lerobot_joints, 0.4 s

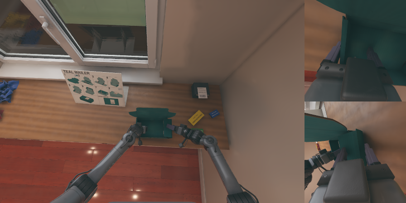R joints -11 18 -11 78 -42 -10 60, 377 -137 810, 42 63 -65, -1 -71 -70, 56. L joints 0 10 -40 75 0 -57 39, 374 90 757, 24 -2 -97, -3 -100 2, 79. Torso joints 697. Base. Head 0 69. Camera 216 0 1724, 36 0 -93, 0 -100 0
{"right_j1.pos": -10.7, "right_j2.pos": 18.3, "right_j3.pos": -11.4, "right_j4.pos": 77.6, "right_j5.pos": -41.8, "right_j6.pos": -10.3, "right_j7.pos": 60.3, "right_grip.pos": 60, "left_j1.pos": -0.1, "left_j2.pos": 10.0, "left_j3.pos": -39.8, "left_j4.pos": 74.5, "left_j5.pos": 0.4, "left_j6.pos": -56.7, "left_j7.pos": 38.8, "left_grip.pos": 84, "t1.pos": 696.9, "forward.pos": 0.0, "left.pos": 0.0, "turn_left.pos": 0.0, "pan.pos": 0.1, "tilt.pos": 68.7}

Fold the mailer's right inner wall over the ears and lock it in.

{"right_j1.pos": -13.4, "right_j2.pos": 15.9, "right_j3.pos": -14.2, "right_j4.pos": 84.7, "right_j5.pos": -33.6, "right_j6.pos": -19.8, "right_j7.pos": 57.4, "right_grip.pos": 60, "left_j1.pos": 0.8, "left_j2.pos": 9.8, "left_j3.pos": -41.9, "left_j4.pos": 72.5, "left_j5.pos": 2.8, "left_j6.pos": -56.3, "left_j7.pos": 38.8, "left_grip.pos": 85, "t1.pos": 696.1, "forward.pos": -0.1, "left.pos": 0.0, "turn_left.pos": 0.0, "pan.pos": 0.2, "tilt.pos": 68.7}
